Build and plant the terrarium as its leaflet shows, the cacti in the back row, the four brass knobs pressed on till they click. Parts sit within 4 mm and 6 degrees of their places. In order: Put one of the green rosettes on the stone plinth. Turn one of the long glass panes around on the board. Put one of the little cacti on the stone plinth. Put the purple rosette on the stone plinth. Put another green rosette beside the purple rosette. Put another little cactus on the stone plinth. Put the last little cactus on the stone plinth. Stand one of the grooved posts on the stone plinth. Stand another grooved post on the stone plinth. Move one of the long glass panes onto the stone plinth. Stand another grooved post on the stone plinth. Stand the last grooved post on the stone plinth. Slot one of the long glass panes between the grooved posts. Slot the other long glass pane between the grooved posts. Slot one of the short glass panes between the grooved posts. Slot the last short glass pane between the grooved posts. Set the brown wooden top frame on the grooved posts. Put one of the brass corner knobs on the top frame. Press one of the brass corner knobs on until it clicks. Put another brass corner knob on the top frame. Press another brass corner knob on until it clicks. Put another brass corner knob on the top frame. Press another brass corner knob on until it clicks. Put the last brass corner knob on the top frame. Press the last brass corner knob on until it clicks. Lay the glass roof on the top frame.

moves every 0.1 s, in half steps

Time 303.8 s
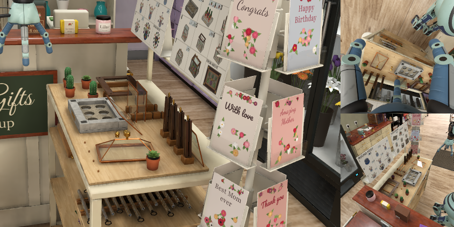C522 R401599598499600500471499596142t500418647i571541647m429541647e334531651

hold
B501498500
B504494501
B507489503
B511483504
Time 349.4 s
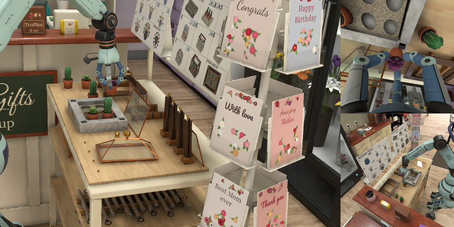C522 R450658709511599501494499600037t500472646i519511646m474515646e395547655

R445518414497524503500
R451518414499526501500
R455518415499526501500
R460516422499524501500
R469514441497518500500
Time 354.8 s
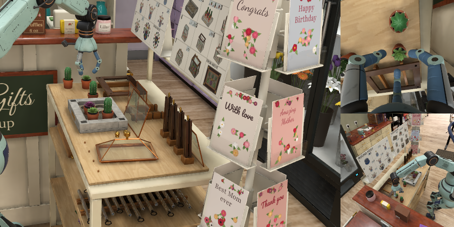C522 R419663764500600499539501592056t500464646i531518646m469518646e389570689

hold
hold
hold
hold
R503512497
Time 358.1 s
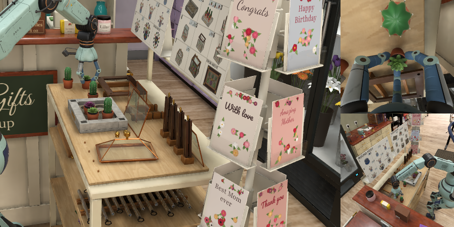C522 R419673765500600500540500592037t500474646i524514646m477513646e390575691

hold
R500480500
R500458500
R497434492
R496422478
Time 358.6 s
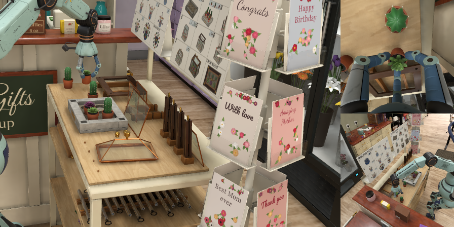C522 R419665764500600500540500592037t500474646i524514646m477513646e389571689

R488432447
R481454419
R477466405
R477472402497500500500
R485478399
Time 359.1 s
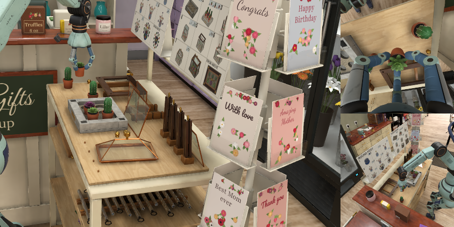C522 R414652744501600501540499592037t500474646i524514646m477513646e385551672

R494484398
R508492397
R518498398
R531508402
R541516405
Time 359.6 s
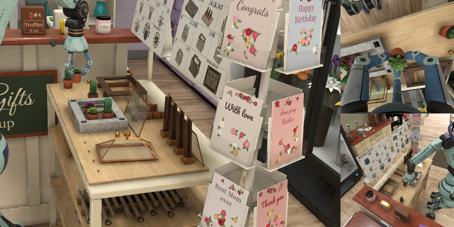C522 R417651716500600500540500592037t500474646i524514646m477513646e383540653

R548520412497500500500
R550524416
R545534425
R537544437
R522544463499502499500
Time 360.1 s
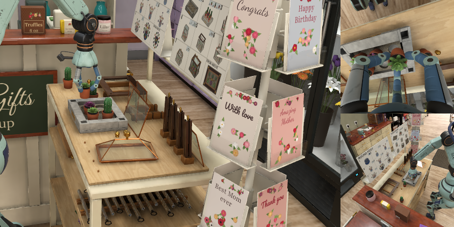C522 R429659695500600500540501592037t500474646i524514646m477513646e387539647

R510536485
R503520497499500499500
hold
R499500501
hold
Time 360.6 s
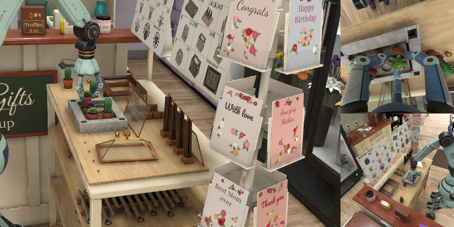C522 R430665693500600499540501592037t500474646i524514646m477513646e389541649

hold
hold
R499512501
R500524503
R500526503
R500522500
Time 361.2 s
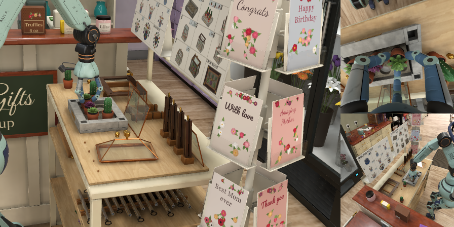C522 R430669694500600499540501592037t500474646i524514646m477513646e391542651

R500512500
R500504500
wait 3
Rt500506498i492496497m508495497
Rt500499500i499500500m501500500
Rt500498500i502501500m498501500
Rt500496500i503502500m497502500
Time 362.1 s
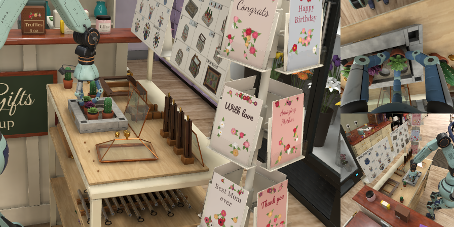C522 R430670694500600499540501592040t500472646i525515646m475514646e392543651

Rt500494500i505503500m495503500
Rt500494500m495503500
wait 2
Ri501500500
Rt500499500
hold
Rt500500501
hold
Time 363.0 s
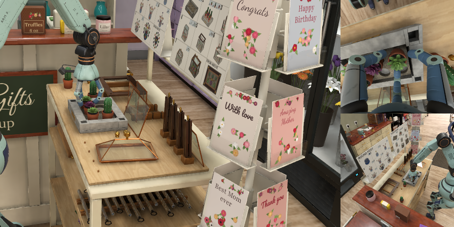C522 R430670694500600499540501592054t500465646i530517646m470517646e392543651

R500490500t500499500i501501500m499501500
R500472500t500499500
R492456515
R481448539
R470448564
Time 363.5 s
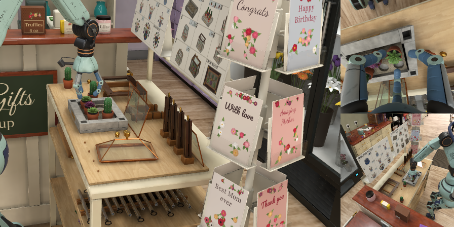C522 R429662697500600499540501592056t500464647i531518646m469518646e388540649

R465450579
R461454586
R460456587501500501500
R459464589
R459472592
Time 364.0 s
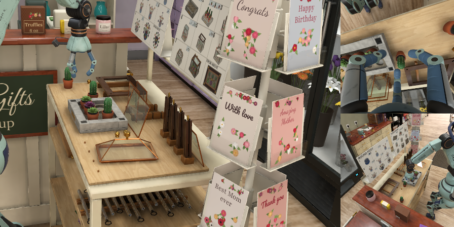C522 R418649720501600499540501592056t500464647i531518646m469518646e383541656

R458486593501498501500
R456496595
R458508593
R459518592
R459524589
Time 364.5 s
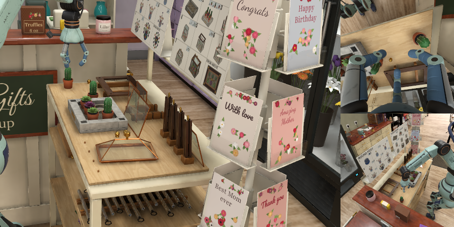C522 R407649745500600499540501592056t500464647i531518646m469518646e382550672

R461524583
R467522570
R478516550
R488508529
R495502512503500500500
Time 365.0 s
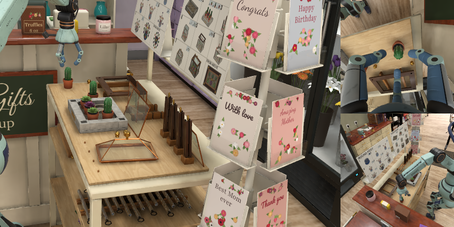C522 R399654762500600499540501592056t500464647i531518646m469518646e379559684

hold
hold
hold
hold
R503514500
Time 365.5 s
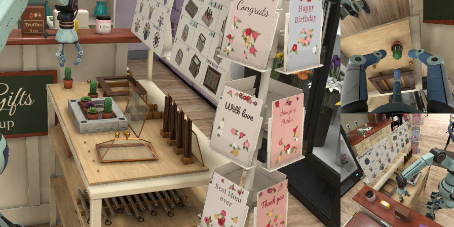C522 R399654762501600500540500592056t500464647i531518646m469518646e379559684

R506530500
R506548500
R503558500
R501560499
R500556500
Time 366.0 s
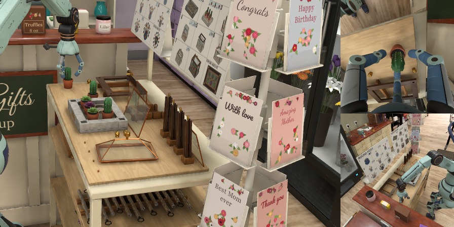C522 R400668762500600500540500592056t500464647i531518646m469518646e381564687

R500542500
R500528500
R499514499
hold
R500500500
hold
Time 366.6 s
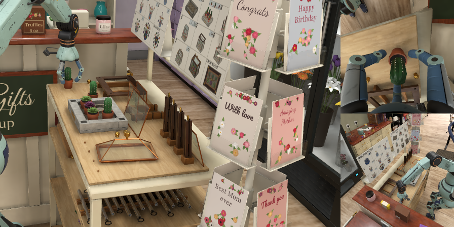C522 R400673762501600500539500592056t500464647i531518646m469518646e382567689

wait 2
Rt500505500i496497500m504498500
hold
Rt500505500i496498500
Rt500505500i496498500m503498500
Rt500505500i496498500m503498500
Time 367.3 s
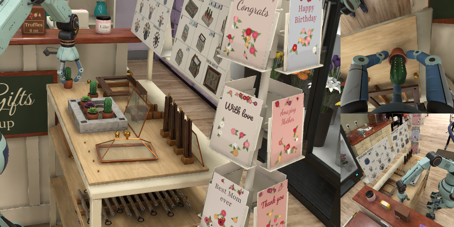C522 R400673762501600500539500592045t500470647i527515646m473516646e382567689

Rt500505500i496498500m503498500
Rt500501500i501500500m503498500
Rt500499500i501500500m503498501
Rt500505498i493496497m505497498
Rt500511496i487492495m510494496
Rt500513495i485491494m512493494
